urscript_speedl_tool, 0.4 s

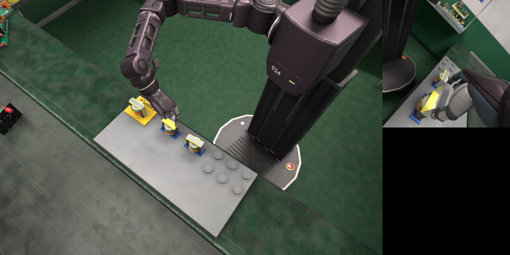R -79 731 456, 0 100 0, 79 0 -61, 38, tips 14 5 105, 15 74 106, 5 37 53, -8 36 47, -19 35 42. Base. Camera 1617, 0 87 48, 100 0 0

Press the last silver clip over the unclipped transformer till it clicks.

speedl(in_tool([-0.004, 0.002, 0.021, 0.03, -0.02, 0.06]), a=5)
rq_move(182)
set_thumb([0.000, 0.000, 0.000])
set_index([0.000, 0.000, 0.000])
set_middle([0.000, 0.000, 0.000])
set_ring([0.000, 0.000, 0.000])
set_little([0.000, 0.000, 0.000])
set_base([0.000, 0.000, 0.000])
